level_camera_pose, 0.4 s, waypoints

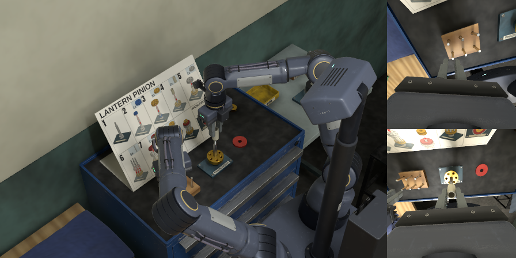R 29 1332 1276, 0 100 0, 72 0 69, 21. L -106 1407 1111, 1 100 0, 93 -1 37, 16. Base. Camera 1504, -2 72 69, 100 3 0
R507833569500600500572500569021 L474852528501600500593499537016 B500500500

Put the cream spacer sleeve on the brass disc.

R507842569500600500572500569000
